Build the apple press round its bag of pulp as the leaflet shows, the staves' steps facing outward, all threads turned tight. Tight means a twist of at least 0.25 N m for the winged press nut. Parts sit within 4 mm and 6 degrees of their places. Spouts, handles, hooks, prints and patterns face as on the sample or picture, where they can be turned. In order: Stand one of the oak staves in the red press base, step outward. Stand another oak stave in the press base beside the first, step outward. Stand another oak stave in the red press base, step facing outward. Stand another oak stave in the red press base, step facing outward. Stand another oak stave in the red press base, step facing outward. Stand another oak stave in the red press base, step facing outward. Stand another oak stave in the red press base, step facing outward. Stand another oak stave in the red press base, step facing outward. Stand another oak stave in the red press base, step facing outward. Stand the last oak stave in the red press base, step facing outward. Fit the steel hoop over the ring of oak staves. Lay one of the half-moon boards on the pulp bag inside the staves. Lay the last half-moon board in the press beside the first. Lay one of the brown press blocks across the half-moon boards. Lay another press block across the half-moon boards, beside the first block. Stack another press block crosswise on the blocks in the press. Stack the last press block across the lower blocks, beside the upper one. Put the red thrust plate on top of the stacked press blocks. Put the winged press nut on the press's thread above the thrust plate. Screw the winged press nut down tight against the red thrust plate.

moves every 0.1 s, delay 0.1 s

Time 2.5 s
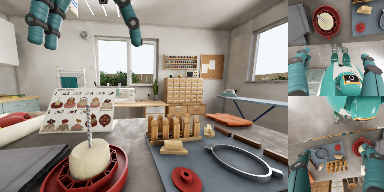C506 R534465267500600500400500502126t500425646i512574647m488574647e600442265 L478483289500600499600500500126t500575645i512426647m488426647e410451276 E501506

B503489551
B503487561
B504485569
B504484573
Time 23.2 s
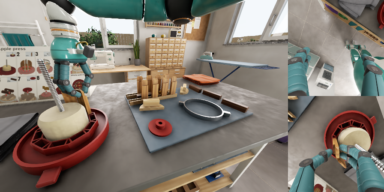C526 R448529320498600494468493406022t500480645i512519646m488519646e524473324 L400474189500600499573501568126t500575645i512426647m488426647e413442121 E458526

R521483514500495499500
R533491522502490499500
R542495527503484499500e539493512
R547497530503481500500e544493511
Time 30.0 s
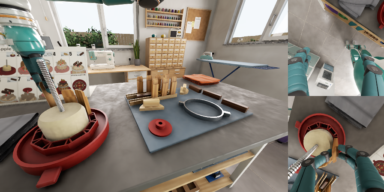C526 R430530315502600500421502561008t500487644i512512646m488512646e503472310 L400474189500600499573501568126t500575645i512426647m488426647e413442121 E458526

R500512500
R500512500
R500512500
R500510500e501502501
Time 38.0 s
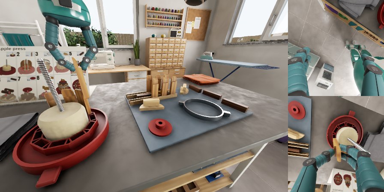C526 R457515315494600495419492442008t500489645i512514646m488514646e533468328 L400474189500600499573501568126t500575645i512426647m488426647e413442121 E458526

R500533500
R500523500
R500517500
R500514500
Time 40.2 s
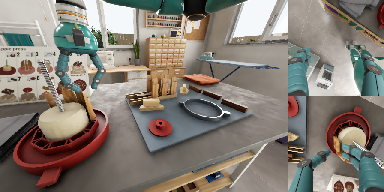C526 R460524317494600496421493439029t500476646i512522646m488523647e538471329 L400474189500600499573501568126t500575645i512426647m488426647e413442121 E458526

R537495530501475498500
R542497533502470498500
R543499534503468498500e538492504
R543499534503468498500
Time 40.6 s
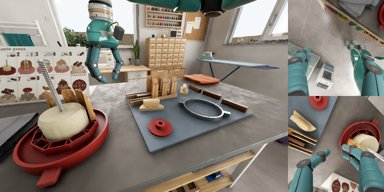C526 R476522330498600497448496414030t500476646i512522646m488523647e553468331 L400474189500600499573500568126t500575645i512426647m488426647e413442121 E458526

R543500533503468499500
R542499533503468499500
R542500534503468499500
R542501534504468500500
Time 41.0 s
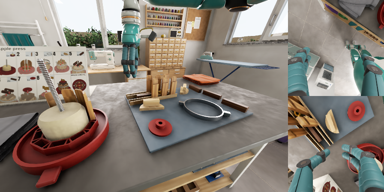C526 R494521344500600501493501400030t500476646i512522646m488523647e569466331 L400474189500600499573501568126t500575645i512426647m488426647e413442121 E458526

R542502533504469500500
R538505529503476500500
R531508524501485500500
R519511515501492500500e512498496
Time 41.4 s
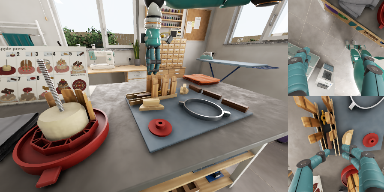C526 R511523358498600504532505405030t500476646i512522646m488523647e582465328 L400474189500600499573501568126t500575645i512426647m488426647e413442121 E458526

R507511507
hold
R500503500
hold
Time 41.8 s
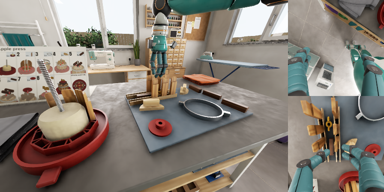C526 R515527361498600505536505407030t500476646i512522646m488523647e583465327 L400474189500600499573501568126t500575645i512426647m488426647e413442121 E458526

hold
R499506499t500504500i500496500m500496500
R499513498t500505500m500495500
R499520498t500505500i500496500
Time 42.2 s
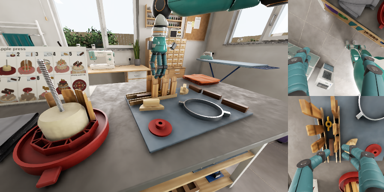C526 R514529360498600505536505407025t500479646i512520646m488521647e583466327 L400474189500600499573501568126t500575645i512426647m488426647e413442121 E458526

R500524499t500505500i500496500m500495500
R500522499t500505500i500496500m500495500
R500516500t500505500i500496500m500495500
R500508500t500505500i500496500m500495500
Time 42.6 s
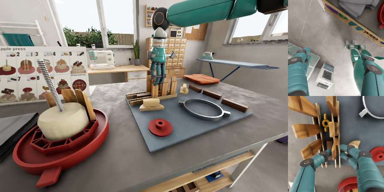C526 R514538360498600505536505407014t500484645i512516646m488515647e583469327 L400474189500600499573501568126t500575645i512426647m488426647e413442121 E458526

Rt500505500i500496500m500495500
Rt500500499i500495500m500499500
Rt500505498i500497499m500496499
Rt500513494i500492496m500490496
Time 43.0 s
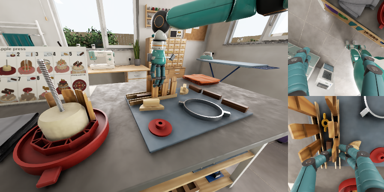C526 R514539360498600505536505407011t500485646i512513647m488514647e583470328 L400474189500600499573501568126t500575645i512426647m488426647e413442121 E458526

R500499500t500521490i500487494m500485493
R500494500t500522489i500485493m500484492
R499486499m500483493
R494475497500501500500t500520490
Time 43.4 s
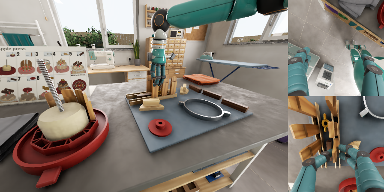C526 R514536360498600505536505407008t500488645i512513646m488513646e583469327 L400474189500600499573501568126t500575645i512426647m488426647e413442121 E458526

R487467493499504500500
R474467484499512500500
R461470476500520500500e470492507
R454474471500527500500
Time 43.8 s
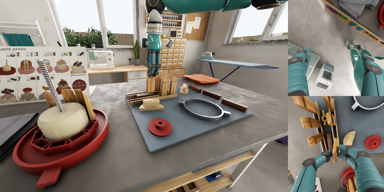C526 R504523354499600505520505402008t500488645i512513646m488513647e576465329 L400474189500600499573501568126t500575645i512426647m488426647e413442121 E458526

R452477470500531500500
R452480470499533500500
R452480471499534500500
R453480471499533500500
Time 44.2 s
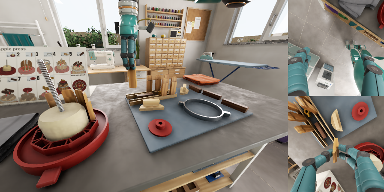C526 R483513341501600505473505404008t500488645i512513646m488513647e556464331 L400474189500600499573501568126t500575645i512426647m488426647e413442121 E458526

R453480470500533500500e449490495
R453480470500534500500e449488491
R453480471500533500500e449488487
R453480471500533500500
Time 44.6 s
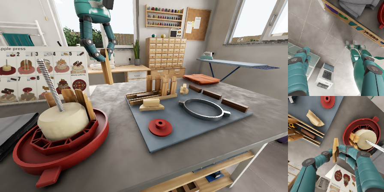C526 R463504328504600504431505428008t500488645i512513646m488513647e534459327 L400474189500600499573501568126t500575645i512426647m488426647e413442121 E458526

R452481470500533500500e450483477
R452481470500533501500e452478472
R453480471500533501500e453481468
R453486470500532500500e452489463
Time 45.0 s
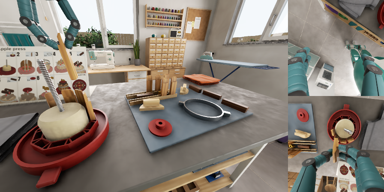C526 R443496315505600501405505469008t500488645i512513646m488513647e513452315 L400474189500600499573501568126t500575645i512426647m488426647e413442121 E458526

R454496471500528500500e453496460
R463510478500520501500e465504468
R475522486500512501500e478511480
R488524494500506501500e490512493
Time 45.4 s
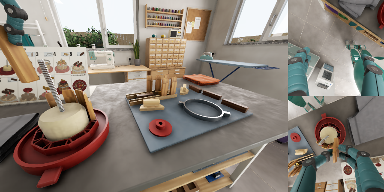C526 R427500305506600500400506500008t500488645i512513646m488513647e497453301 L400474189500600499573501568126t500575645i512426647m488426647e413442121 E458526

R496518498e498509501
R500509500e501504504
Re500502502
hold
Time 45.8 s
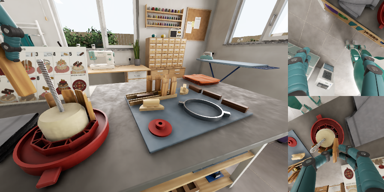C526 R426505305505600499400505502008t500488645i512513646m488513647e497456301 L400474189500600499573501568126t500575645i512426647m488426647e413442121 E458526

R500499500500500500500
hold
R500505501501500501500
R501512501501499503500
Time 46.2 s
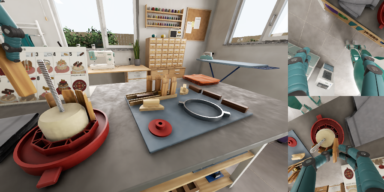C526 R426505305504600500400504502008t500488645i512513646m488513647e497456302 L400474189500600499573501568126t500575645i512426647m488426647e413442121 E458526

R502523501501499503500
R502533501501499502500
R500540501500500501500
R500540500
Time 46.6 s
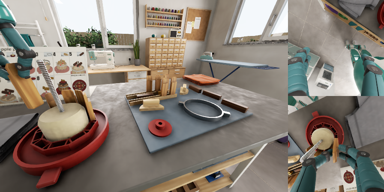C526 R426518305501600501400501501008t500488645i512513646m488513647e500463306 L400474189500600499573501568126t500575645i512426647m488426647e413442121 E458526

R500532499
R500523500
R500516500e500505502
R500514500
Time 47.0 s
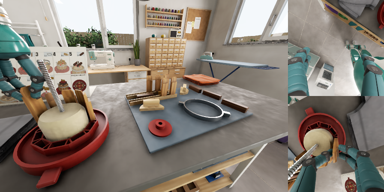C526 R426529305501600501400501501008t500488645i512513646m488513647e500469307 L400474189500600499573501568126t500575645i512426647m488426647e413442121 E458526

R500512500t500519491m500483492
R500511500
R500512500
R500510500
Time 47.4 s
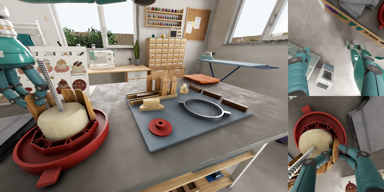C526 R426535305501600501400501501008t500488645i512513646m488513646e500471307 L400474189500600499573501568126t500575645i512426647m488426647e413442121 E458526

R500505500
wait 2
Rt500515493i500488495m500487494
R500499500t500505498i500496498m500495498
Rt500499500i500501500m500501500
R499497500t500498500i500502500m500502500
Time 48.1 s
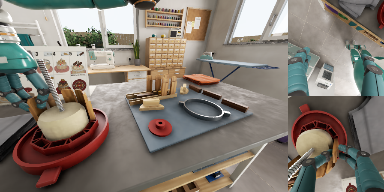C526 R426536305501600501400501501010t500487645i512514646m488513647e500472307 L400474189500600499573501568126t500575645i512426647m488426647e413442121 E458526

R499494500t500497500i500503500m500503500
R500489500t500496500i500504500m500504500
R500481500t500491500i500508500m500508500
R500474502i500506500
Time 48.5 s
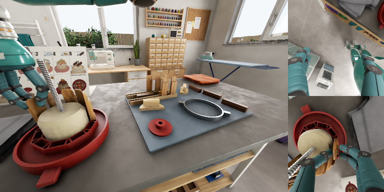C526 R426532305501600501400501501017t500483645i512517646m488517647e500470307 L400474189500600499573501568126t500575645i512426647m488426647e413442121 E458526

R497477512500501500500
R496485525500503500500
R503491539500507500500
R513493548500512501500
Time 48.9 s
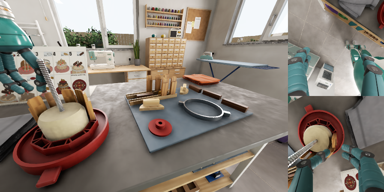C526 R425524312501600501400501504029t500476645i512522646m488523647e499466306 L400474189500600499573501568126t500575645i512426647m488426647e413442121 E458526

R525496551500516501500e521496519
R533498548501519501500i500501500e530496525
R539499544501520501500e537497528
R543500540500520501500
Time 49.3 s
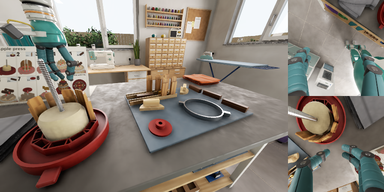C526 R436522333500600501404499529030t500476645i512523646m488523647e511465316 L400474189500600499573501568126t500575645i512426647m488426647e413442121 E458526

R545499537500520501500
R547499534500520501500
R549500532500520501500
R550500531501520501500e547496516
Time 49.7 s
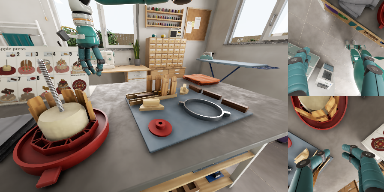C526 R456522349499600502417498556030t500476645i512523646m488523647e531465326 L400474189500600499573500568126t500575645i512426647m488426647e413442121 E458526

R551499529501520500500e545494512
R552499528500520500500e544496509
R552499527500520501500e543497506
R552500527500520501500e542497503
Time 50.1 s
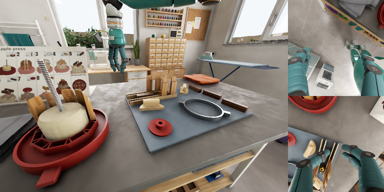C526 R478521362498600503438496578030t500476645i512523646m488523647e550463331 L400474189500600499573500568126t500575645i512426647m488426647e413442121 E458526

R552500526501519501500
R551503525501517500500
R544505522500512500500
R535508518500507500500
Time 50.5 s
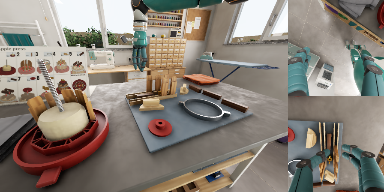C526 R502523374498600505462495592030t500476645i512523646m488523647e566463331 L400474189500600499573501568126t500575645i512426647m488426647e413442121 E458526

R521511511
R509511505
R502507501
hold
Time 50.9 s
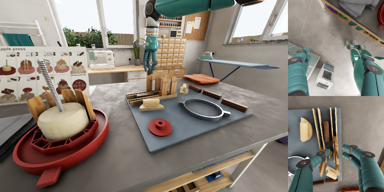C526 R508526377498600505464495593030t500476645i512523646m488523647e570464330 L400474189500600499573501568126t500575645i512426647m488426647e413442121 E458526

hold
R500506501t500504500i500497500m500495500
R500513501i500496500
R500520501t500504500m500495500
